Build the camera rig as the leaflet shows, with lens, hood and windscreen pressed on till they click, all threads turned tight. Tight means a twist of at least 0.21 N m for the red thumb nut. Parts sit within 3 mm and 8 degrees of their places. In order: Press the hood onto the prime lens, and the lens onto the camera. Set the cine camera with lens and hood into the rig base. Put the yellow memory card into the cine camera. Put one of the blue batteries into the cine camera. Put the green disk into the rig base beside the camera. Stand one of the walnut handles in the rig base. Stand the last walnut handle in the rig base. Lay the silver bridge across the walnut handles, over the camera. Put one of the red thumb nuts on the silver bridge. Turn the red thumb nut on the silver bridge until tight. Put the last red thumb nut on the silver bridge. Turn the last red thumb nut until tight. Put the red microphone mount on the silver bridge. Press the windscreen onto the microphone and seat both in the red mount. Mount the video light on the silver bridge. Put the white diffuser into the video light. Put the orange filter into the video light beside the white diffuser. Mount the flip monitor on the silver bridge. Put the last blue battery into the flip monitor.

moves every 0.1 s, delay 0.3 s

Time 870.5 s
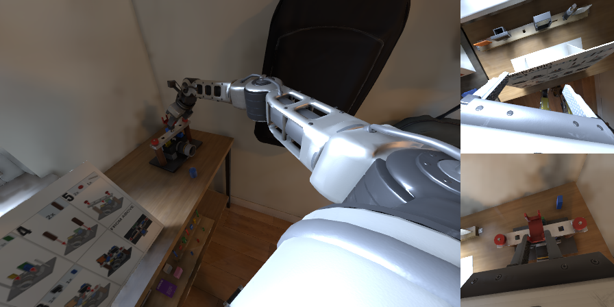C541 R435591397441577526541500591030e519539333 L388557246491599512577500564110e388511168 E460541

R501505500
R501508500
R501507500499500498500
R501505500
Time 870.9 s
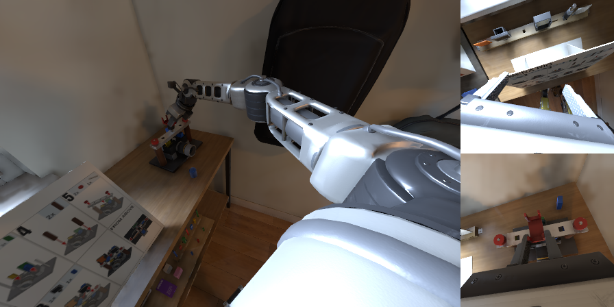C541 R435592397441576527541500591029e519540333 L388557246491599512577500564110e388511168 E460541

hold
hold
hold
R501500500500500499513
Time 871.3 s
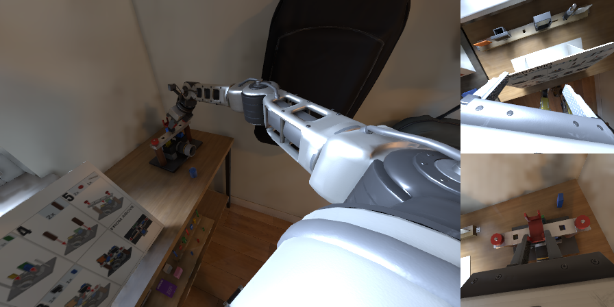C541 R435594397442577526541500591029e518541332 L388557246491599512577500564110e388511168 E460541

hold
hold
R500499500
hold
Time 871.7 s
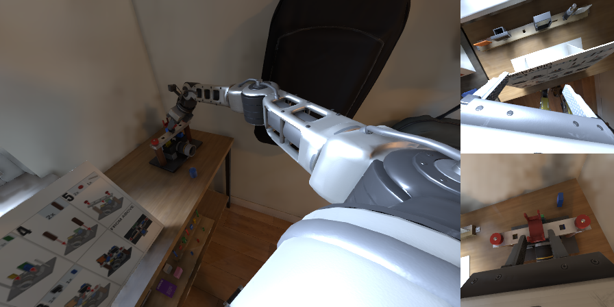C541 R435595397442577526541500591042e517541332 L388557246491599512577500564110e388511168 E460541

hold
R501498500
R507491497
R514485493498502500500
R519491483492508502500
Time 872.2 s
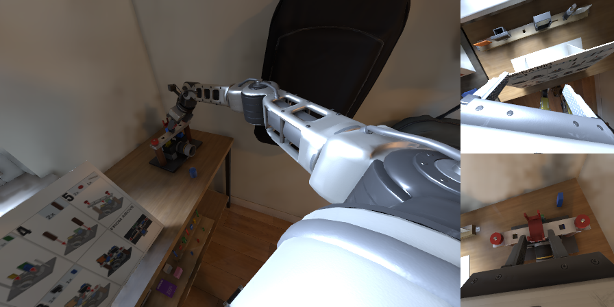C541 R435594397442578526541500591042e517541332 L388557246491599512577500564110e388511168 E460541

R521503473484515503500
R520511471477521504500e528490503
R517512474472526505503e520492501
R514511477471528505500
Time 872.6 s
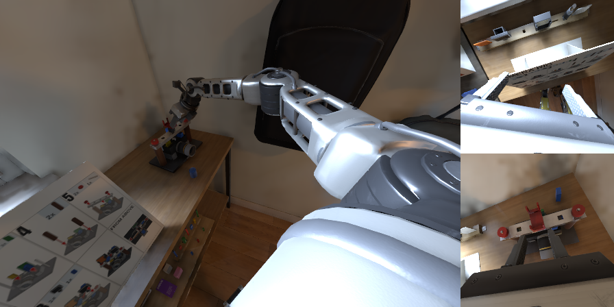C541 R441591391443579524548508587042e528536335 L388557246491599512577500564110e388511168 E460541

R513511478471529503504
R513510479471530502500
R513510481471530501500
R513511481471529499500
